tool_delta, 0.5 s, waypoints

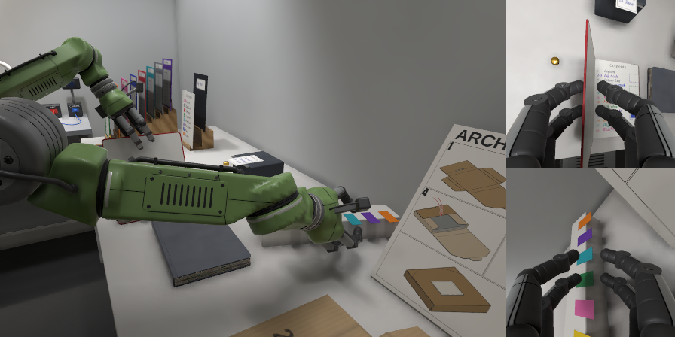R 186 310 547, 63 46 63, 11 74 -66, 26, tips 18 -21 146, 18 21 147, -18 21 146, -18 -21 147. L -294 242 845, 53 85 2, 47 -27 -84, 15, tips 18 15 147, 18 -15 146, -18 -15 146, -18 15 146. Base. Camera 379, 1 35 94, 100 -2 0

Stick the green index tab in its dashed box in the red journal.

R494494506500501500499i500500500m500500500r500500500 L500499500500500500501t500500500i500501500m500500500r500500500 B500500500
